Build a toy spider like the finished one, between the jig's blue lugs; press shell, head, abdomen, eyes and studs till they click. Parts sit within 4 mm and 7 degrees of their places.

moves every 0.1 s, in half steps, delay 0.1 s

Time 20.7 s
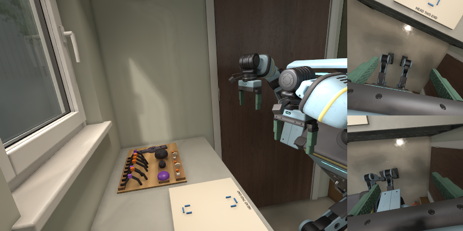C516 R588563474499600501472499596110e645540515 L591578391500600500473500596110e617559328

hold
R500498500 L500496500
R502490499e498494505 L502490499e501492502
R503480501e497484508 L503480501e503482503
R503472501e497474508 L503472501e507472502
R503466501e498466507 L503466501e510464503
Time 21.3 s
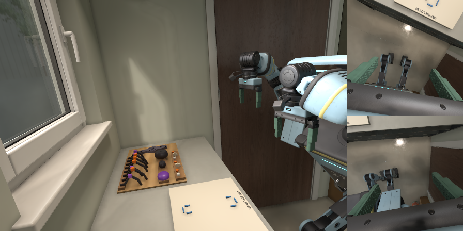C516 R589559474499600501472499596110e644536516 L591574391500600500473500596110e618555329

R500458500e500460504 L500458500e510458505
R500450500e501456502 L500450500e512456508
R500452500501500502500e500456500 L500452500e511456506
R500458500e503458501 L500458500501500502500e510458505
R500462500e503460501 L500462500e508462503
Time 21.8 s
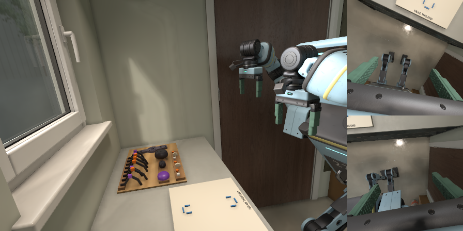C516 R589546474499600501472499596110e644524517 L591561392500600500473499596110e621543330

R500464500e501462502 L500464500e508464503
R500464500e501462502 L500464500e508462505
R500464500e501462502 L500464500e508462505
R500464500e501462502 L500464500e506462504
R500462500e500460500 L500462500e507462506
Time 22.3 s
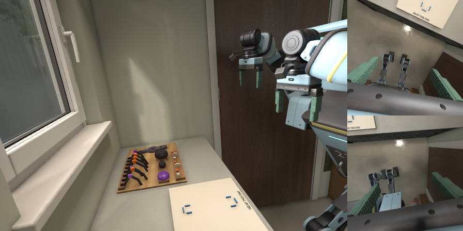C516 R589536474498600501472499596110e644514517 L592551392499600501472499596110e624533331

R500462500e502460499 L500462500e508460505
R500464500e502462499 L499464498e508462503
R497464499e500462500 L499464498e506462504
R497460499e499460498 L500460500e507460506
R500460500e502460499 L500460500e507460506
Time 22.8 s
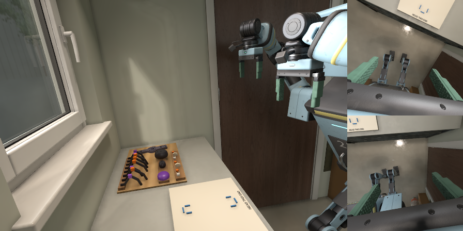C516 R589525474498600501472499596110e645503517 L591540391499600501472499596110e626522332

R500460500e502462499 L500460500e507460506
R500462500e500462500 L498462501e507460506
R500460500e500462500 L498460501e507458506
R500460500e500460500 L500458500e507458506
R500460500e502460499 L500460500e506458504
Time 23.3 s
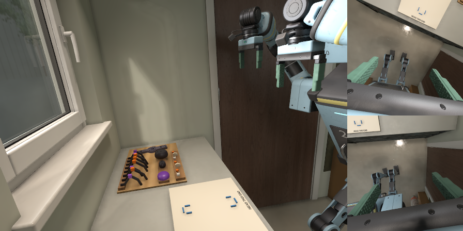C516 R589514474499600501472499596110e645492516 L591528392499600501473499596110e628510334

R500458500e501460497 L500460500e507458506
R500460500e502462499 L500460500e507460506
R500462500e500462500 L500462500e506462504
R498460501e500460500 L500460500e506460504
R498460501e500458500 L500460500e507458506
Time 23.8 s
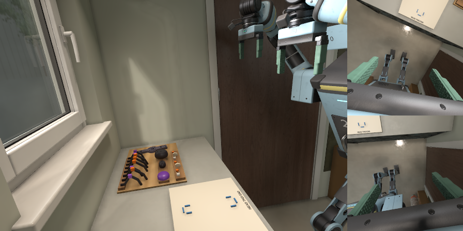C516 R589502474499600501472499596110e645481516 L591517392499600501473499596110e629499335

R500462500e500460500 L500462500e506460504
R499466498e501460502 L499466498e505464502
R497474499e500462504 L497476499e504466500
R497486499499500498500e498474505 L497486499499500498500e503478501
R498494501e496490501
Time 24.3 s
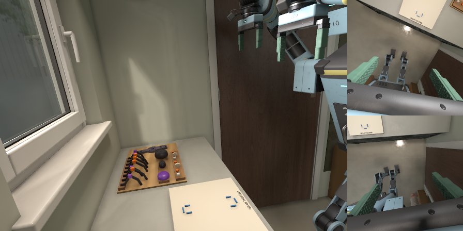C516 R589495473499600501472499596110e645471517 L591509391500600500472500596110e631490335

R498500501e496500500
R500498500 L500498500
hold
hold
hold
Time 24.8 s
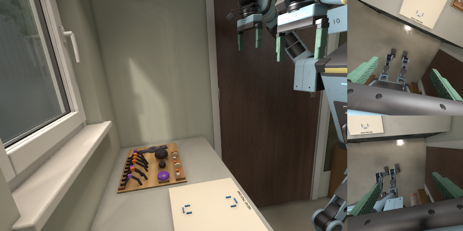C516 R588495473499600501472499596110e644471517 L591510391500600500472500596110e631490335

B502498503
B506494511
B512488522
B518483532
B523478541
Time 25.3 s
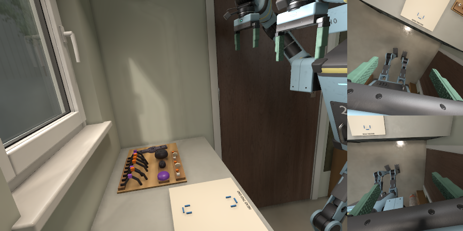C516 R580494470499600501466499594110e632471516 L587509388500600500467500594110e629490335

B528474549
B532471555
B534469559
B535468562
B536468563
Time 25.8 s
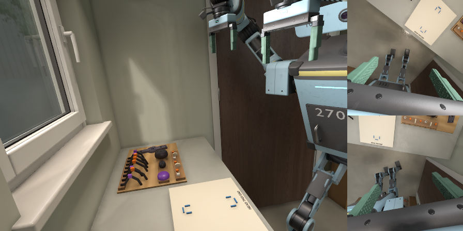C516 R547495453499600500447499585110e589471510 L572510375500600500447500585110e626490332

B535468562
B533470558
B530473553
B526476546
B521480537
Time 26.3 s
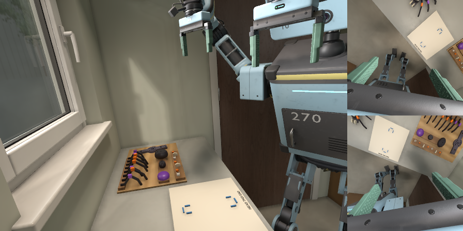C516 R520495430499600500430499571110e549471494 L561510358500600500430500572110e623490328

B515485528
B510490518
B504496508
hold
hold
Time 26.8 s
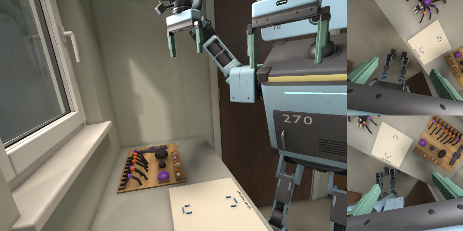C516 R513495422499600500426499567110e539471488 L558510353500600500426500567110e622490327

L503498501
hold
hold
hold
hold
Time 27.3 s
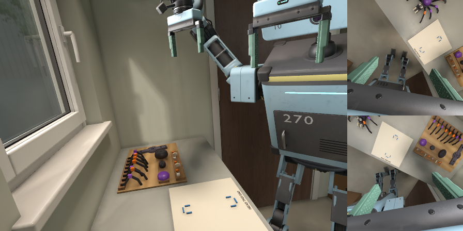C516 R514495422499600500426499567110e539471488 L559509353500600500426500567110e622490327

R497500508
R489504517500498500500
R473526542500496500500
R455552568500494500500
R442578590500492500500
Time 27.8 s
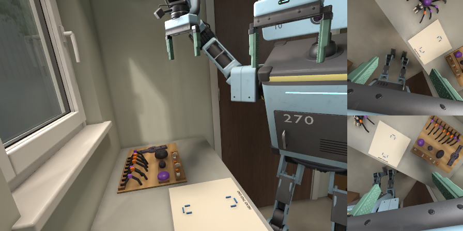C516 R508500431499600500424499565110e535478496 L559509353500600500426500567110e622490327

R438594601500490500486
R440594596500490500500
R447584585502492499500e475604557
R453574574502492499483e494580545
R457566568503492501500e504564539
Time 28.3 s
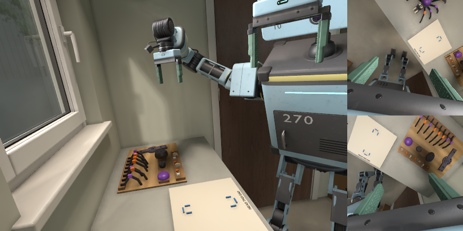C516 R492524456500600499419500558082e527506514 L559509353500600500426500567110e622490327

R460562564503494501500e510550532
R460560562500494500483e530518534
R456568570500494500500e553480533
R450576583503494501500e558462527
R445584592501492502483e538484520
